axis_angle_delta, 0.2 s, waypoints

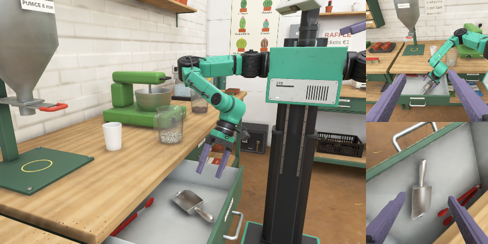R 414 -261 853, 39 -22 -89, 73 -51 45, 80. L 383 80 1290, 7 -93 -35, -100 -9 3, 80. Camera 1154 -49 1246, -89 -37 -28, -38 92 0

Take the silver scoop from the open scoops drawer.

right position: -0.4 0.9 -1.8; rotation: -0.54 0.66 0.52 1.9
left position: -0.1 -0.1 0.0; rotation: -0.51 -0.57 -0.64 0.1
